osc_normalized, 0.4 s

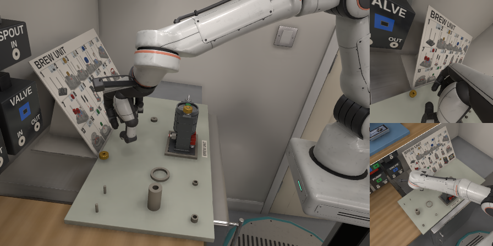R 712 159 943, -1 0 -100, 70 -71 -1, 20, tips 24 38 155, 24 95 156, 9 62 106, -14 57 94, -31 56 84. Base. Camera 497 716 1342, 7 -86 -51, -98 -15 12

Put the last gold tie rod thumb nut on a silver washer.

[0.203, 0.089, -0.229, 0.002, -0.003, -0.450, 0.71, 0.000, 0.000, 0.000, 0.000, 0.000, 0.000, 0.000, 0.000, 0.000, 0.000, 0.000, 0.000, 0.000, 0.000, 0.000, 0.000, 0.000, 0.000]
